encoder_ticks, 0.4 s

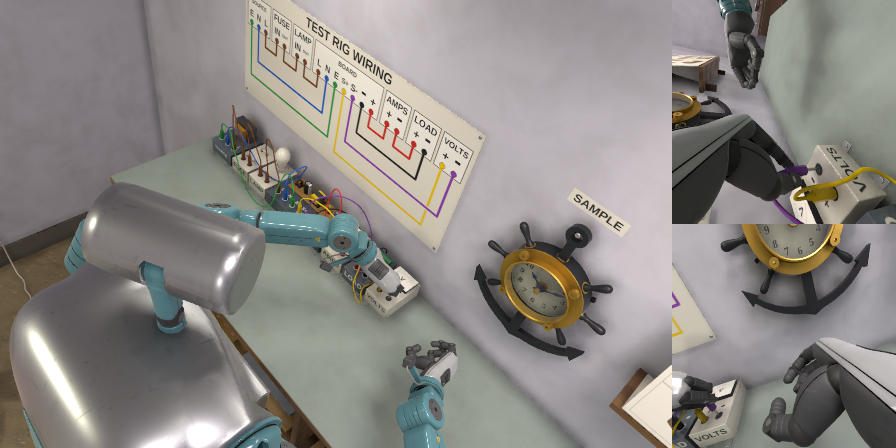R joints 43 55 -59 112 8 -31 127, 559 -162 125, 36 79 -50, 91 -42 0, 13, tips 17 27 106, 17 67 108, 6 44 74. L joints 65 15 -61 72 -117 46 123, 632 0 93, 56 -3 -83, -1 100 -4, 1, tips 16 -35 124, 16 -55 126, 6 -45 63. Torso joints 296. Base. Camera -79 -393 1136, 52 44 -73, 75 -65 13
2540,2673,1380,3321,2142,1693,3491,13,17,27,106,17,67,108,6,44,74,2789,2223,1352,2864,713,2573,3447,1,16,-35,124,16,-55,126,6,-45,63,296,0,0,2048

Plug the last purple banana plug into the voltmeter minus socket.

2540,2673,1380,3321,2142,1693,3491,14,17,27,106,17,67,108,6,44,74,2775,2223,1355,2853,726,2555,3423,0,16,-48,120,18,-41,121,6,-45,63,296,0,0,2048
